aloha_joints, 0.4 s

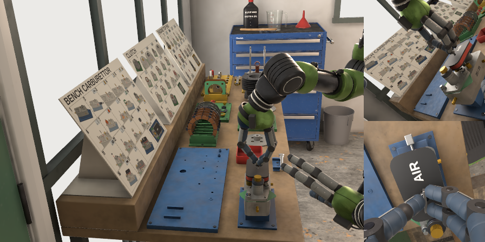R joints -33 0 109 -30 -87 -129, 446 -40 131, -5 1 -100, -92 38 5, 0, tips 0 -7 146, 12 9 147, -12 9 147. L joints 31 -19 101 59 -108 -63, 380 136 163, 56 -83 6, -51 -40 -76, 126, tips 0 75 145, 12 -74 147, -12 -74 147. Torso joints 776. Base. Camera 622 869 608, 1 -93 -37, -100 1 -6
[0.547, -0.334, 1.764, 1.024, -1.886, -1.106, 1.00, 0.000, 0.075, 0.145, 0.012, -0.074, 0.147, -0.012, -0.074, 0.147, -0.584, -0.002, 1.908, -0.531, -1.519, -2.246, 0.00, 0.000, -0.007, 0.146, 0.012, 0.009, 0.147, -0.012, 0.009, 0.147, 0.776, 0.000, 0.000, 0.000]

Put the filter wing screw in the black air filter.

[0.547, -0.334, 1.764, 1.024, -1.886, -1.105, 1.00, 0.000, 0.075, 0.145, 0.012, -0.074, 0.147, -0.012, -0.074, 0.147, -0.584, -0.005, 1.900, -0.531, -1.510, -2.240, 0.01, 0.000, -0.009, 0.146, 0.012, 0.011, 0.147, -0.012, 0.011, 0.147, 0.776, 0.000, 0.000, 0.000]
